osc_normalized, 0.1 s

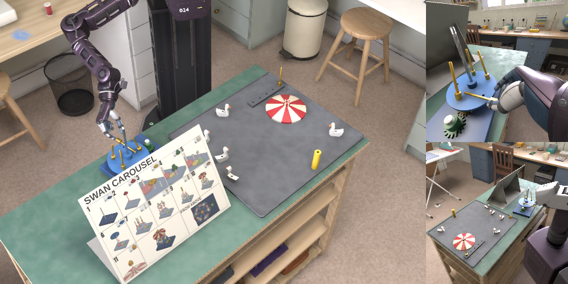R 576 -383 894, 56 36 -74, 54 -84 0, 14, tips 13 21 104, 13 58 105, 6 37 62, -8 33 55, -18 33 50. Base. Camera 1846 -413 2197, -65 19 -74, 28 96 0

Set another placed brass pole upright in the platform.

[0.000, 0.000, 0.000, 0.000, 0.000, 0.000, 0.65, 0.000, 0.000, 0.000, 0.000, 0.000, 0.000, 0.000, 0.000, 0.000, 0.000, 0.000, 0.000, 0.000, 0.000, 0.000, 0.000, 0.000, 0.000]
